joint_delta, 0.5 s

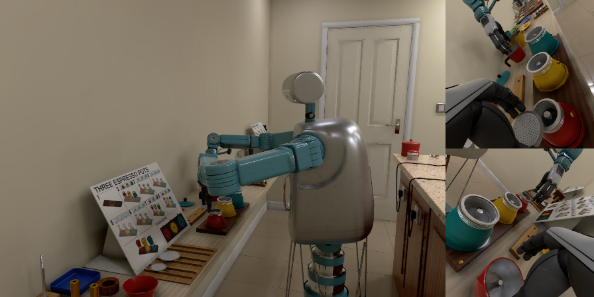R joints 83 39 -70 63 111 -83 -77, 564 -233 104, 0 0 -100, -13 99 0, 87, tips 15 -5 125, 24 98 126, 6 97 126. L joints 87 51 -87 118 75 -51 8, 461 109 105, 1 -1 -100, -49 87 -1, 58, tips 16 -9 125, 24 -82 126, 6 -81 125. Torso joints 259. Base. Camera -18 1403 551, 30 -94 -16, -95 -31 0

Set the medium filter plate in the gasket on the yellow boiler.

R499500500500500501500500t500500500m500500500 L510263499476331398794499t499499500i500500500m500501500 B500500500
